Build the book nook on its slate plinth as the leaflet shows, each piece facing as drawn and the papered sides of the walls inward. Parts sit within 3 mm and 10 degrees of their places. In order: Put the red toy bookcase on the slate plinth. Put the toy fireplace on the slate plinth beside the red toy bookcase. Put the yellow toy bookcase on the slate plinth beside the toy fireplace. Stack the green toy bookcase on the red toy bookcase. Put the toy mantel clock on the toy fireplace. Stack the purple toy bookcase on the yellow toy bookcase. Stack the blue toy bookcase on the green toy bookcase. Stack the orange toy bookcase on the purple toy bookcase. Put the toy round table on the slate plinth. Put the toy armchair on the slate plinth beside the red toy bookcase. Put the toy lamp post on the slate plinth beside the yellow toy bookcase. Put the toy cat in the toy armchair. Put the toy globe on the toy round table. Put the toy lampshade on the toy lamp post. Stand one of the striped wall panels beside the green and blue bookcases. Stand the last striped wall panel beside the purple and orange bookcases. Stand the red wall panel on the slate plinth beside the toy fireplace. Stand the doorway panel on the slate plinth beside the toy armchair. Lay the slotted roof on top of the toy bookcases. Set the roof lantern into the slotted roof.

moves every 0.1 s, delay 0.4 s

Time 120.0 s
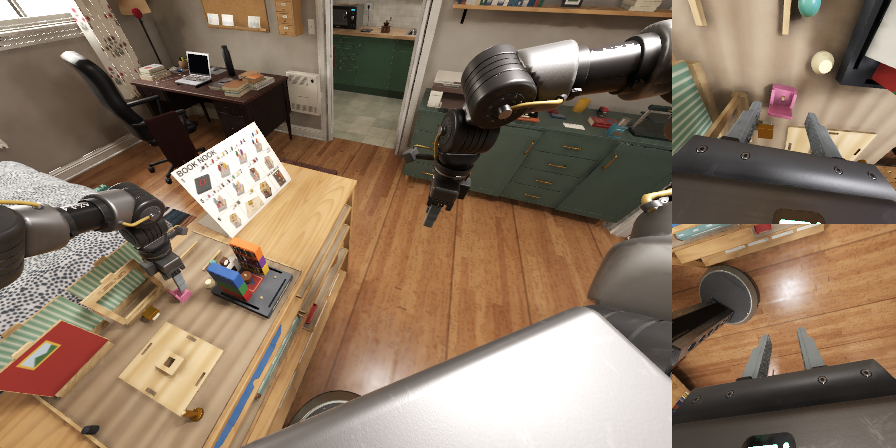C548 R554605343500600500538500592037e608516323 L376663332492598485586500449062e380562291 E482548

L500521500
L499519500
L500515500
L500509500
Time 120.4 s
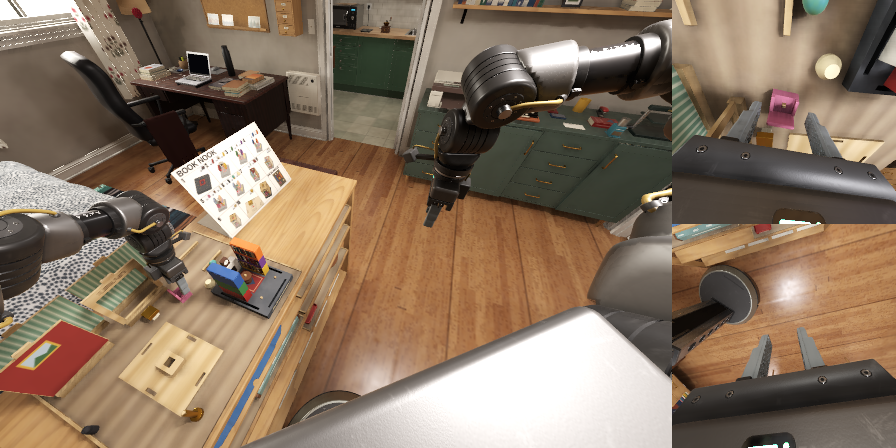C548 R554605343500600500538500592037e608516322 L376669332492598485586499449062e381567291 E482548

L500504500
hold
L500500500
L500500500500500500460
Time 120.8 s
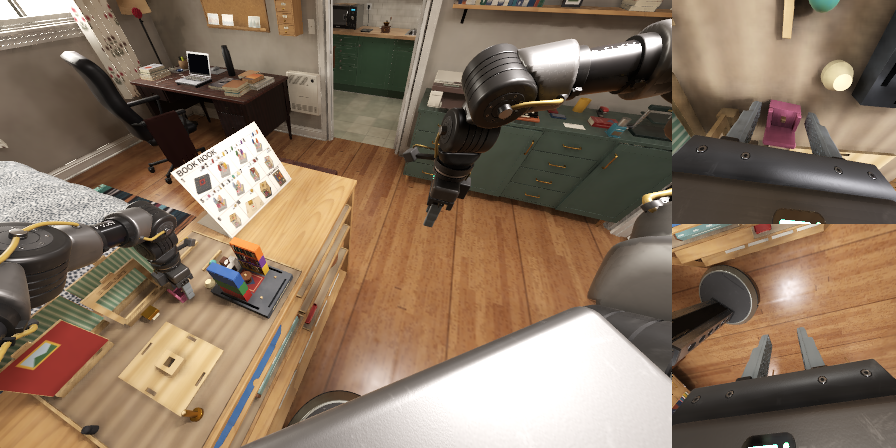C548 R554605343500600500538500592037e608516322 L376677332492598485586499449062e385574292 E482548

L500500500500500500460
L500500500500500500460
L500500500500500500460
L500500500500500500490
L500500500500500500490
